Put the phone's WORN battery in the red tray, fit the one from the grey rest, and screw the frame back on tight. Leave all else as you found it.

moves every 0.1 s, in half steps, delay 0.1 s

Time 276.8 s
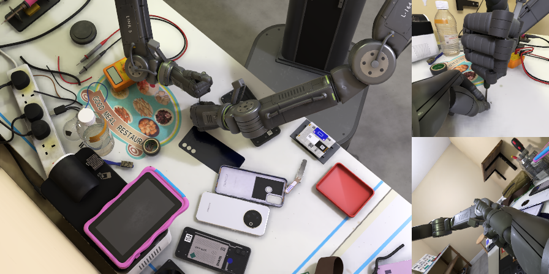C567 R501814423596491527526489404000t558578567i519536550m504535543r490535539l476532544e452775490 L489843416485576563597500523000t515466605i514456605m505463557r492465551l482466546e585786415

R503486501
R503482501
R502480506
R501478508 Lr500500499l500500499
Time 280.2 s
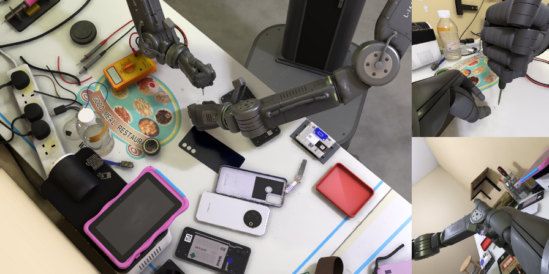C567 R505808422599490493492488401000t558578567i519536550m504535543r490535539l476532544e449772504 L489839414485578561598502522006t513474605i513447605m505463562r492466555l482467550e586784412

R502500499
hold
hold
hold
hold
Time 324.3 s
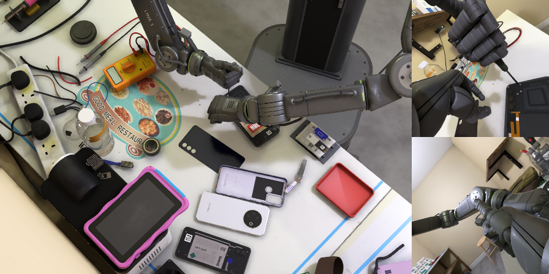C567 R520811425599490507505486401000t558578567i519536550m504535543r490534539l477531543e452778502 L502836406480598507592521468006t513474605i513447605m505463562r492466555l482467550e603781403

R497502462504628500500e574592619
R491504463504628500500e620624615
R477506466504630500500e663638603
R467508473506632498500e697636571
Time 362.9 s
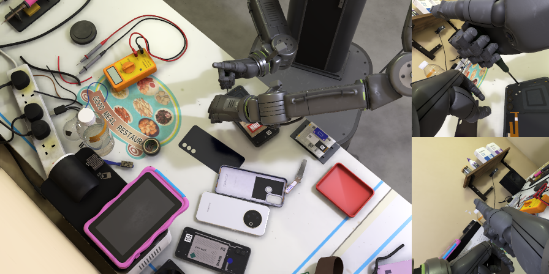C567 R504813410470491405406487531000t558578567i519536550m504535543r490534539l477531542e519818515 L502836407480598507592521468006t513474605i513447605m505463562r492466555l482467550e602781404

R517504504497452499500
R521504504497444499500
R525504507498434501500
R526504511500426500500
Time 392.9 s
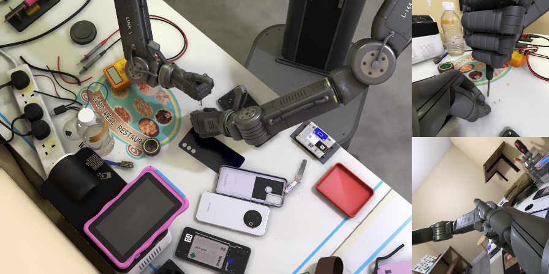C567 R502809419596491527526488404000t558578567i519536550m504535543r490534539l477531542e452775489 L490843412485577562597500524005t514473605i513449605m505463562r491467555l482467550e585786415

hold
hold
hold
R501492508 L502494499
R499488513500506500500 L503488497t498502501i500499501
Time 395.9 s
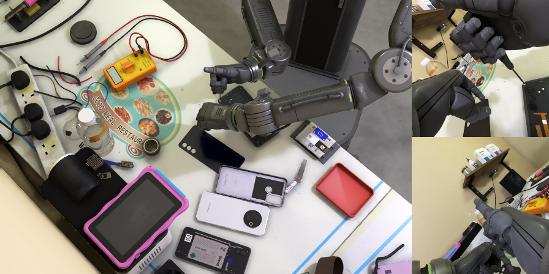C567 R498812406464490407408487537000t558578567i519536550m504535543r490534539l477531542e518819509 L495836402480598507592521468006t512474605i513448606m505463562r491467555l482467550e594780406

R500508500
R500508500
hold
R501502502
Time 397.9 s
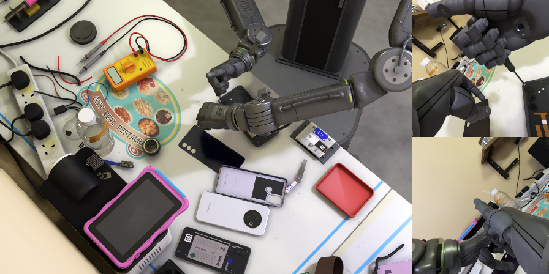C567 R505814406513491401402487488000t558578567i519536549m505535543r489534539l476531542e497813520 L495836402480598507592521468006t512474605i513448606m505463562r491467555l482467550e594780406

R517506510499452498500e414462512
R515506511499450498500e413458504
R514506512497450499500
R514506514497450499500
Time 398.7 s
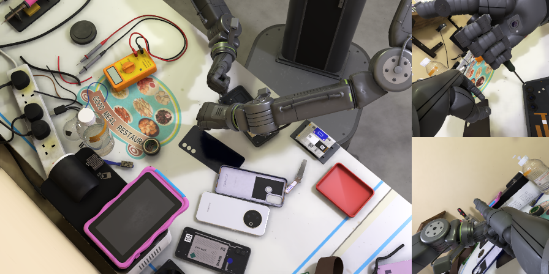C567 R511814410564491423423487437000t558578567i519536549m505535543r489534539l476531542e471799520 L495836402480598507592521468006t512474605i513448606m505463562r491467555l482467550e594780406

R510506518499450498500
R510506518499450498500
R508506518499452498500
R505506517500452500500
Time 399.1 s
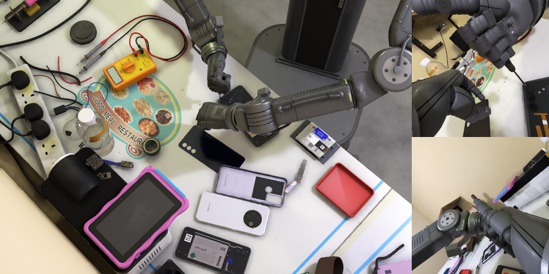C567 R514814413583491445444487418000t558578567i519536549m505535543r489534539l476531542e461790514 L495836402480598507592521468006t512474605i513448606m505463562r491467555l482467550e594780406

R503506518502450499500
R503508518502450499500
R501506519501450497500
R501506519499450498500
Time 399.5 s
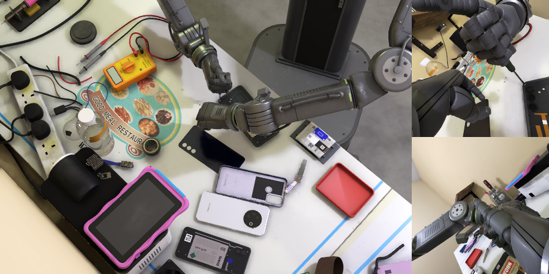C567 R515814417595491470469487406000t558578567i519536549m505535543r489534539l476531542e454782507 L495836402480598507592521468006t512474605i513448606m505463562r491467555l482467550e594780406

R500506520499450498500
R498508520502450499500
R497508519502452499500
R496506517502452499500
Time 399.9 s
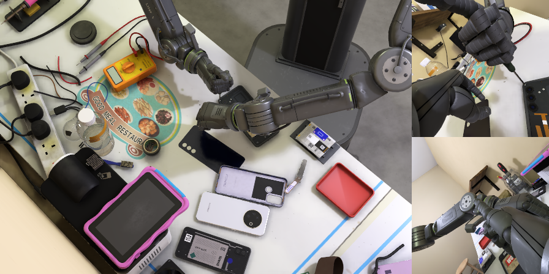C567 R515814421600491498497487401000t558578567i519536549m505535543r489534539l476531542e452778499 L495836402480598507592521468006t512474605i513448606m505463562r491467555l482467550e594780406

R494506518502452499500
R494506518502452499500
R494506516502456499500
R492506512502462499500
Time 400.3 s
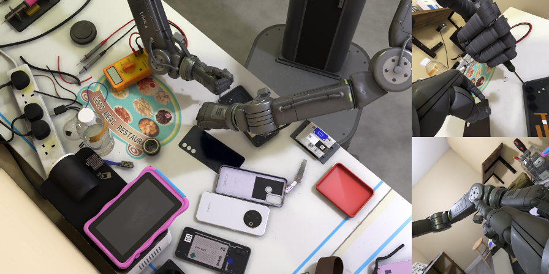C567 R514814424597492525524487404000t559578567i519536549m505535543r489534539l476531542e452777492 L495836402480598507592521468006t512474605i513448606m505463562r491467555l482467550e594780406

R495506509502476499500
hold
hold
R498506501501498497500
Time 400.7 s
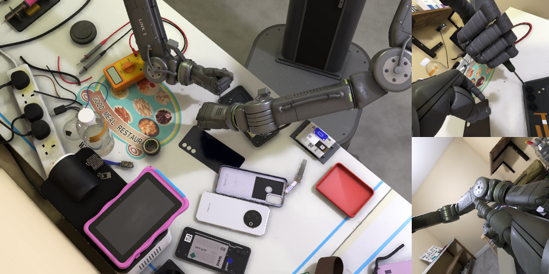C567 R513814426593492535534487407000t559578567i519536549m505535543r489534539l476531542e453777488 L495836402480598507592521468006t512474605i513448606m505463562r491467555l482467550e594780406

hold
hold
hold
R501500502
R503496501
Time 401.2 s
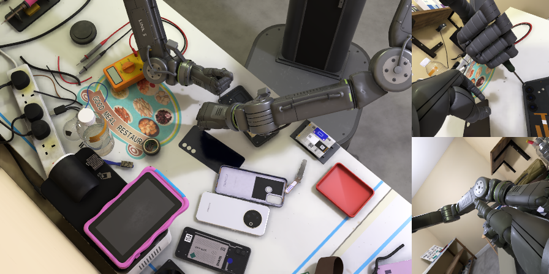C567 R513814426593492535534487407000t558578567i520536549m505535543r489534539l476531542e453777488 L495836402480598507592521468006t512474605i513448606m505463562r491467555l482467550e594780406

R503492501
R501488502
hold
hold
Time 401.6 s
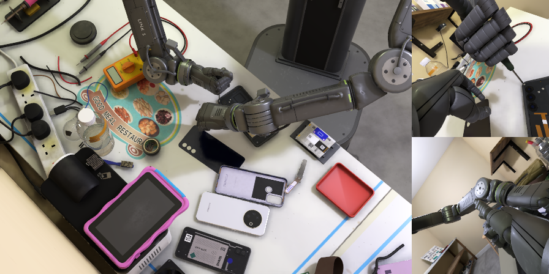C567 R513812426593491535534487407000t558578567i519536549m505535543r489534539l476531542e452776489 L495836402480598507592521468006t512474605i513448606m505463562r491467555l482467550e594780406

hold
hold
R507496486500542500500
R512494471499586498500
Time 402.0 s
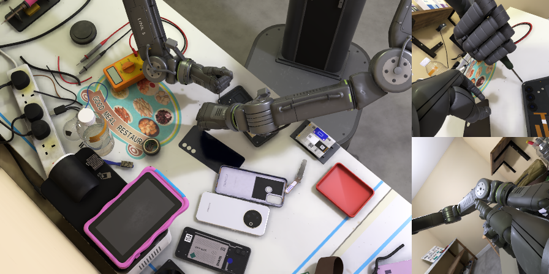C567 R513812425595490530529487405000t558578567i519536549m505535543r489534539l476531542e452776490 L495836401480598507592521468006t512474605i513448606m505463562r491467555l482467550e594780406

R511494463499618498500
R505498461502628499500e526550615
R497502462504628500500
R491504463504628500500
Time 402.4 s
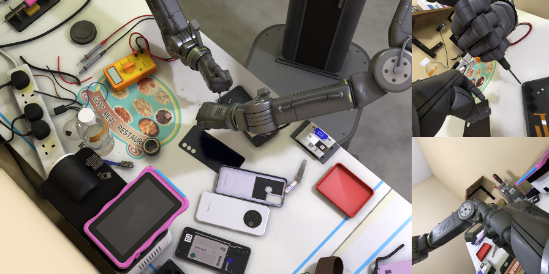C567 R514810415591488461459485410000t558578567i519536549m505535543r489534539l476531542e456784509 L495836402480598507592521468006t512474605i513448606m505463562r491467555l482467550e594780406

R480504467504628500500
R469504472504630500500e683642569 L503498501
R458506478506632500500e703628528
R455508482506634498500e712608483
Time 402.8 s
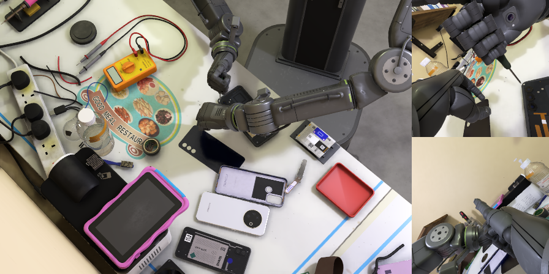C567 R508810408540488409409486461000t558578567i519536549m505535543r489534539l476531542e483807522 L495836402480598507592521468006t512474605i513448606m505463562r491467555l482467550e594780406

R455508491505634496500e711584444
R460508497503626497500e691558413
R474506500503590497500
R490506502
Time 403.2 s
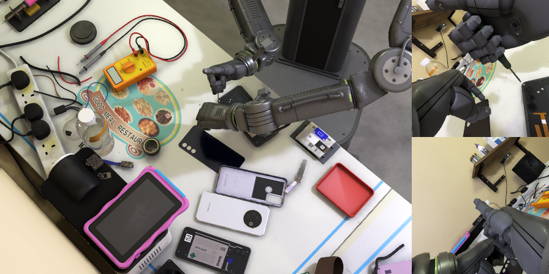C567 R498812406471490405405487530000t558578567i519536549m505535543r489534539l476531542e514818511 L495836402480598507592521468006t512474605i513448606m505463562r491467555l482467550e594780406

hold
R499504503500506500500
R501504502
R501504502
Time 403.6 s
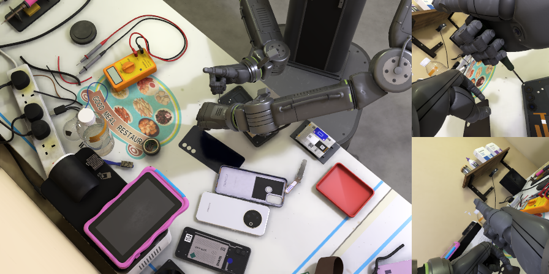C567 R498813406464491407408487537000t558578567i519536549m505535543r489534539l476531542e517819509 L495836402480598507592521468006t512474605i513448606m505463562r491467555l482467550e594780406

hold
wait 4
R501502502
R501504502498498501500
R503504503498490501500
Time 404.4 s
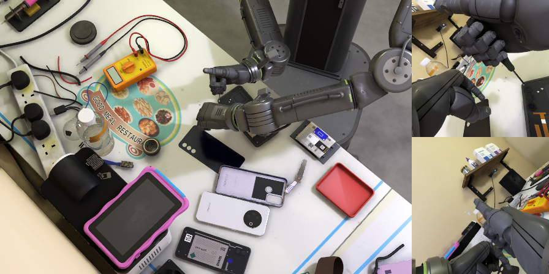C567 R498813406464491407408487537000t558578567i519536549m505535543r489534539l476531542e517819509 L495836402480598507592521468006t512474605i513448606m505463562r491467555l482467550e594780406

R507504501500480500500
R512504502500470500500
R514504503498462501500
R519504503498452501500
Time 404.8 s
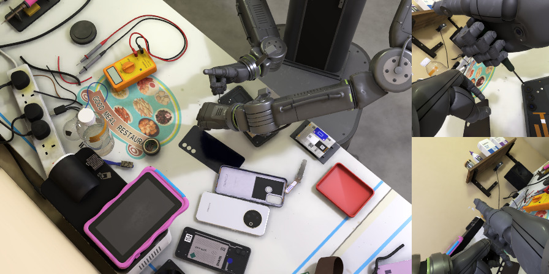C567 R500813406478491403404487523000t558578567i519536549m505535543r489534539l476531542e512818513 L495836402480598507592521468006t512474605i513448606m505463562r491467555l482467550e594780406

R521504504498444501500
R525504507498434501500
R526504511498426501500
R528504514500420500500e367442525
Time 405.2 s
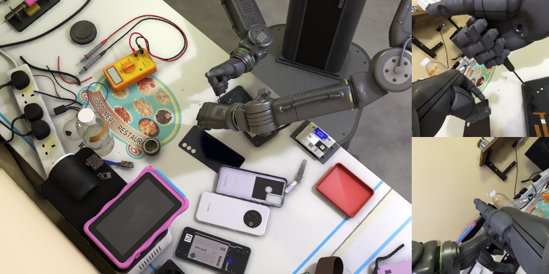C567 R505813406514491401402487488000t558578567i519536549m505535543r489534539l476531542e496813520 L495836402480598507592521468006t512474605i513448606m505463562r491467555l482467550e594780406

R527504517499418498500e363430510
R526504520499416498500
R522504521499416498500
R521504524500418500500
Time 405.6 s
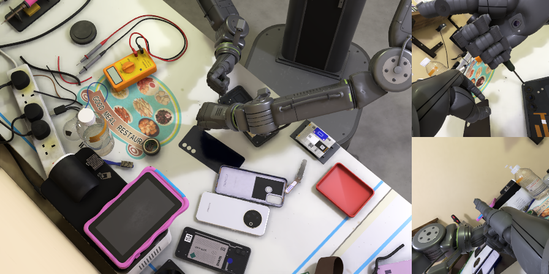C567 R510813410558490419419487443000t558578567i519536549m505535543r489534539l476531542e474801521 L495836402480598507592521468006t512474605i513448606m505463562r491467555l482467550e594780406

R517504525500420500500
R513504525500428500500
R509504522502434499500
R507504521502442499500
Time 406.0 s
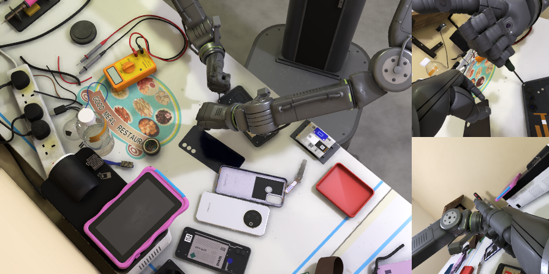C567 R514813414586491451450487415000t558578567i519536549m505535543r489534539l476531541e459787513 L495836402480598507592521468006t512474605i513448606m505463562r491467555l482467550e594780406

R506504519502446499500
R503504518500450500500
R501504519500452500500
R501504519501452497500
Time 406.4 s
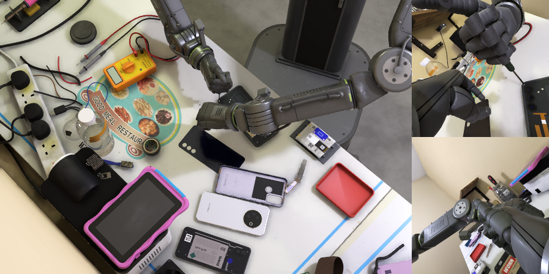C567 R515813418597491478477487404000t558578567i519536549m505535543r489534539l476531542e453780505 L495836402480598507592521468006t512474605i513448606m505463562r491467555l482467550e594780406

R501504517501452497500
R499504518502452499500
R497504519500452500500
R496504517500452500500
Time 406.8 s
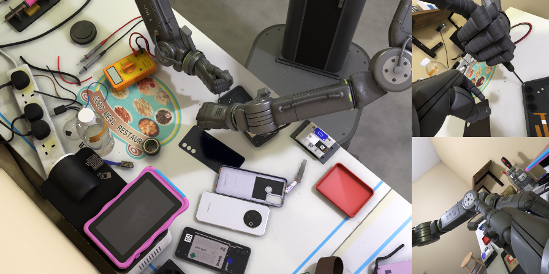C567 R514813422599491505504487401000t558578567i519536549m505535543r489534539l476531542e452778498 L495836402480598507592521468006t512474605i513448606m505463562r491467555l482467550e594780406

R496504517502452499500
R495504515502456499500
R495504513502464499500
R498500510501476497500
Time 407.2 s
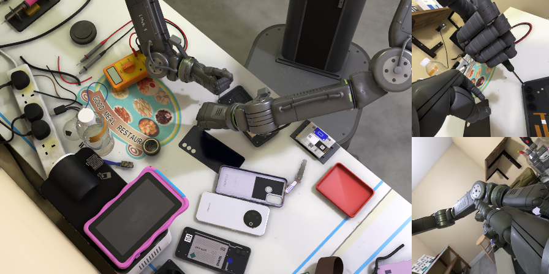C567 R513813425595492530529487405000t558578567i519536549m505535543r489534539l476531542e452777490 L495836402480598507592521468006t512474605i513448606m505463562r491467555l482467550e594780406

R500496506
R502492504
R503490501
hold
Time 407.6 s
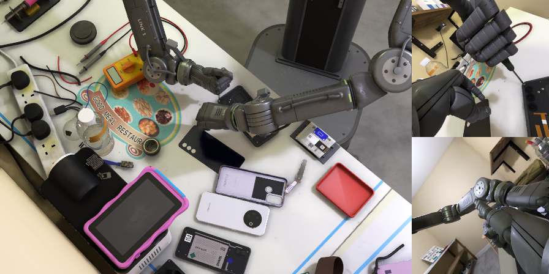C567 R513813426593491535534487407000t558578567i519536549m505535543r489534539l476531542e453777489 L495836402480598507592521468006t512474605i513448606m505463562r491467555l482467550e594780406

hold
hold
R503498501
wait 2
R508496488500542500500
R512494471498586501500
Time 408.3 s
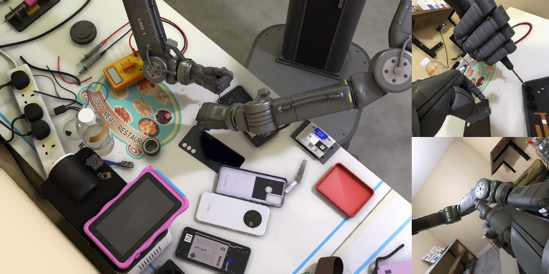C567 R513812425593490534533487406000t558578567i519536549m505535543r489534539l476531542e452777490 L495836402480598507592521468006t512474605i513448606m505463562r491467555l482467550e594780406

R508494462500618500500
R503496460500628500500e526550615
R496502460504628500500
R491504463504628500500
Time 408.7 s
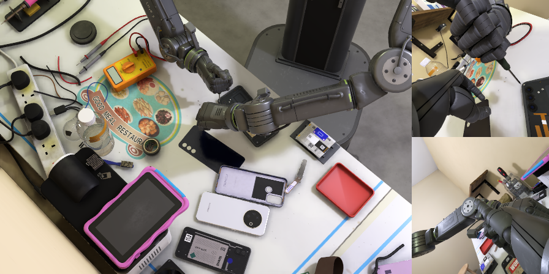C567 R514810416595489469468485407000t558578567i519536549m505535543r489534539l476531542e456784509 L495836402480598507592521468006t512474605i513448606m505463562r491467555l482467550e594780406

R480504467504628500500e649638596
R467506473504630498500e682640567
R458508478506632498500e703628528
R456508484506634498500e713610485
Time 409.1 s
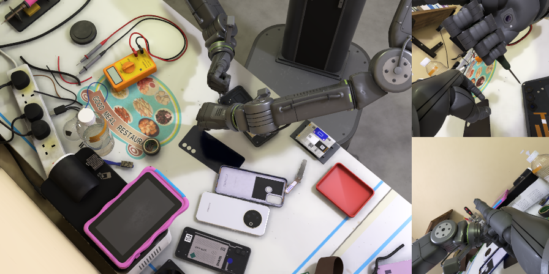C567 R509810408549488414413486453000t558578567i519536549m505535543r489534539l476531542e482807521 L495836402480598507592521468006t512474605i513448606m505463562r491467555l482467550e594780406

R455508491506634498500e711584444
R460508497503626497500e689558414
R474506500503590497500
R490506502
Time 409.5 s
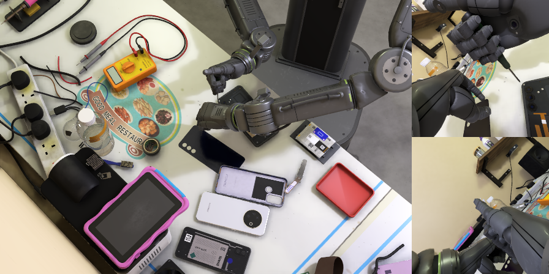C567 R499812406477490403404487525000t558578567i519536549m505535543r489534539l476531542e513818511 L495836402480598507592521468006t512474605i513448606m505463562r491467555l482467550e594780406

R497504503
R499504503500506500500
hold
R501502502
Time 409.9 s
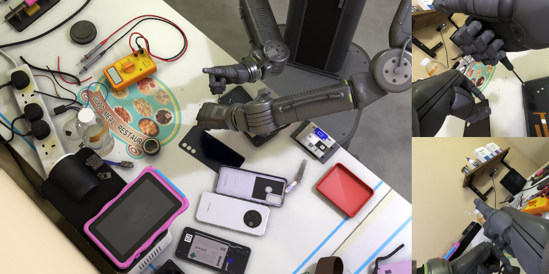C567 R497813406464491407408487537000t558578567i519536549m505535543r489534539l476531542e517819509 L495836402480598507592521468006t512474605i513448606m505463562r491467555l482467550e594780406

R501502502
hold
hold
R503502501
R503504503500498500500
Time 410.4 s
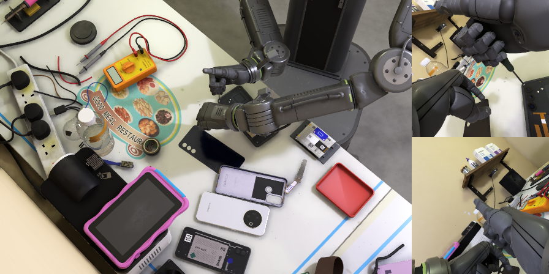C567 R497813406464491407408487537000t558578567i519536549m505535543r489534539l476531542e517819509 L495836402480598507592521468006t512474605i513448606m505463562r491467555l482467550e594780406

R505504502498490501500
R510504502498480501500
R512504502498470501500
R514504503500462500500
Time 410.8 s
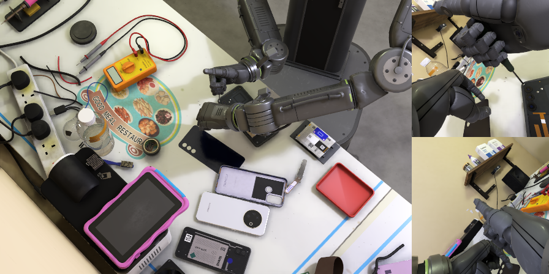C567 R499813406473491404405487529000t558578567i519536549m505535543r489534539l476531542e513818511 L495836402480598507592521468006t512474605i513448606m505463562r491467555l482467550e594780406

R519504503500452500500
R521504504500444500500
R525504507498434501500
R526504511497428499500
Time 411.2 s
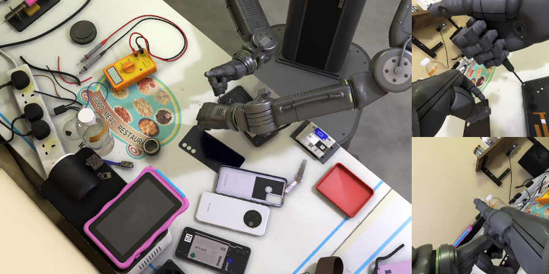C567 R503814406503491400401487498000t558578567i519536549m505535543r489534539l476531542e501815518 L495836402480598507592521468006t512474605i513448606m505463562r491467555l482467550e594780406

R528504514497422499500
R527504517499418498500e363430510
R526504520500416500500
R525504522500414500500
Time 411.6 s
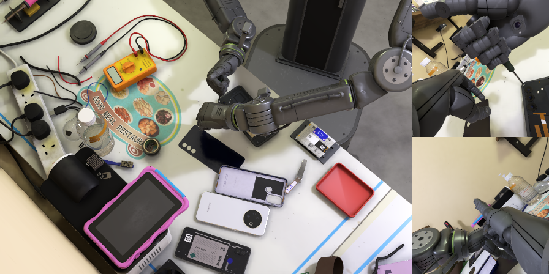C567 R509813408547490412412487454000t558578567i519536549m505535543r489534539l476531542e479804522 L495836402480598507592521468006t512474605i513448606m505463562r491467555l482467550e594780406

R521504524500416500500
R517504525502420499500
R512506523502428499500
R509506522502434499500
